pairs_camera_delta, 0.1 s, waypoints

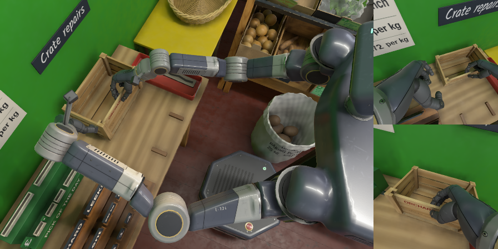R -254 -105 1029, -28 70 66, -89 -45 10, 9, tips 15 35 124, 24 58 125, 7 59 125, -10 43 56, -22 42 51. L -308 0 823, 36 3 93, 89 27 -36, 31, tips 16 -15 107, 16 -79 107, 6 -43 74, -10 -40 66, -21 -39 60. Camera 1883, 6 -39 -92

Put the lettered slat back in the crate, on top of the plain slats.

R: position x=+0 y=+0 z=+0 rotation rx=+0.2 ry=-0.4 rz=-0.2 grip=+5 thumb thumb_x=+0 thumb_y=-2 thumb_z=+0 index index_x=+0 index_y=+3 index_z=+0 middle middle_x=+0 middle_y=+3 middle_z=+0 ring ring_x=+0 ring_y=-3 ring_z=+3 little little_x=+1 little_y=-2 little_z=+3 | L: position x=+0 y=+0 z=+1 grip=+1 thumb thumb_x=+1 thumb_y=-1 thumb_z=+0 index index_x=+0 index_y=+0 index_z=+0 middle middle_x=+0 middle_y=-1 middle_z=-1 ring ring_x=+0 ring_y=+0 ring_z=+0 little little_x=+0 little_y=+0 little_z=+0
